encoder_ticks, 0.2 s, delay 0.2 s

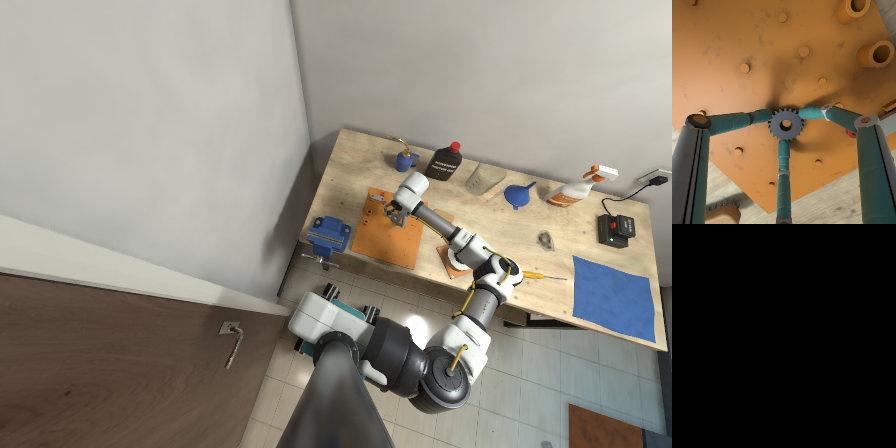R joints 67 24 -87 99 68 -87 41, 542 -10 22, 0 0 -100, 83 56 0, 40, tips 0 -24 199, 24 14 199, -24 14 199. Torso joints 497. Base. Camera 27 20 1096, 32 17 -93, 46 -89 0
2808,2315,1060,3175,2820,1054,2519,40,0,-24,199,24,14,199,-24,14,199,497,0,0,2048

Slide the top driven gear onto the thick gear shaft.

2820,2319,1071,3188,2833,1038,2523,25,0,-12,195,6,5,194,-7,4,194,497,0,0,2048
